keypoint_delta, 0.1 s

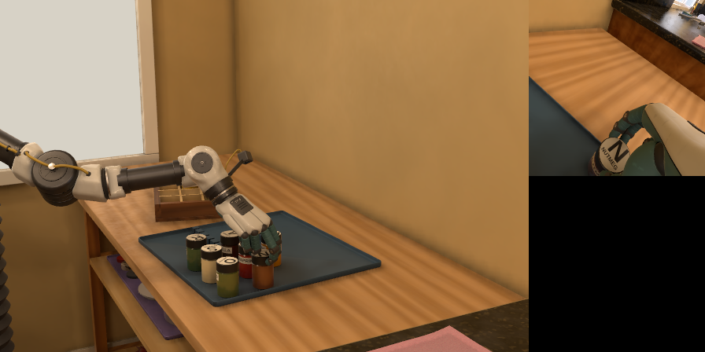R -11 558 1430, 18 97 18, 71 0 -70, 38, tips 15 21 124, 24 73 125, 6 74 125, -10 40 61, -21 39 55. Base. Camera 637, 0 26 96, 100 1 0

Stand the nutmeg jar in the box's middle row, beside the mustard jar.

R499458499512499490491499510t501521495i499489498m500490497r500501497l500500498 B500500500
